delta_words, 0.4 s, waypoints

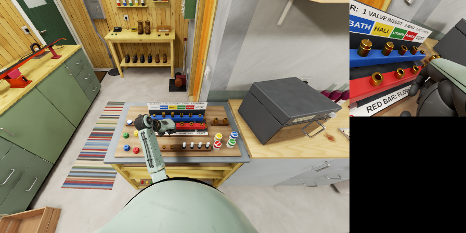R -47 709 476, 5 100 3, 83 -6 55, 19, tips 22 29 128, 23 83 130, 8 53 89, -13 48 80. Base. Head 7 49. Camera 1680, 0 75 66, 100 0 0

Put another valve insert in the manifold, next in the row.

R left 19 down 39 near 82 ccw 3t500501500i500498500m500500500r500500500 B500500500 E500500
